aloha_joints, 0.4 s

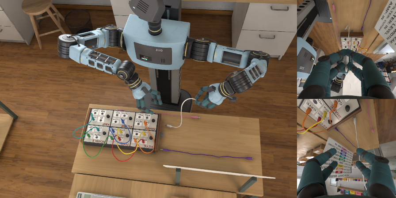R joints 124 31 -100 118 102 -46 -64, 409 76 241, 29 59 -75, -90 43 -1, 46, tips 19 -31 131, 19 31 131, -19 31 131, -19 -31 131. L joints 132 80 -96 103 -44 99 44, 382 284 325, 7 -59 -80, 99 11 1, 0, tips 19 3 131, 19 -5 131, -19 -11 130, -19 8 130. Torso joints 646. Base. Camera 962 290 1383, -45 -19 -87, -26 96 -8
[2.300, 1.404, -1.667, 1.790, -0.760, 1.729, 0.771, 0.00, 0.019, 0.003, 0.131, 0.019, -0.005, 0.131, -0.019, -0.011, 0.130, -0.019, 0.008, 0.130, 2.170, 0.545, -1.737, 2.055, 1.789, -0.807, -1.121, 0.41, 0.019, -0.031, 0.131, 0.019, 0.031, 0.131, -0.019, 0.031, 0.131, -0.019, -0.031, 0.131, 0.646, 0.000, 0.000, 0.000]

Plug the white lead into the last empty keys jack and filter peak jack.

[2.453, 1.178, -1.673, 1.598, -0.600, 1.721, 0.911, 0.00, 0.019, -0.005, 0.127, 0.019, 0.009, 0.125, -0.019, 0.000, 0.125, -0.019, -0.003, 0.125, 2.013, 0.370, -1.833, 2.001, 1.647, -0.619, -1.192, 0.41, 0.019, -0.031, 0.131, 0.019, 0.031, 0.131, -0.019, 0.031, 0.131, -0.019, -0.031, 0.131, 0.645, 0.000, 0.000, 0.000]
